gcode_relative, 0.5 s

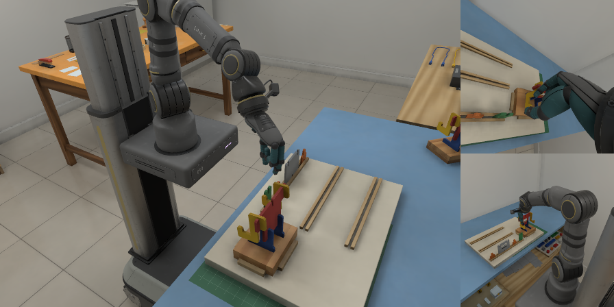R 458 -137 168, 0 -3 -100, 84 -54 2, 16, tips 12 20 105, 13 59 105, 5 37 62. Base. Camera 707 -646 586, -47 68 -56, 84 54 -5

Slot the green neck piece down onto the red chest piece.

G91 G1 X-7.1 Y8.3 Z-20.6 A1.2 B0.3 C20.5 S16.1
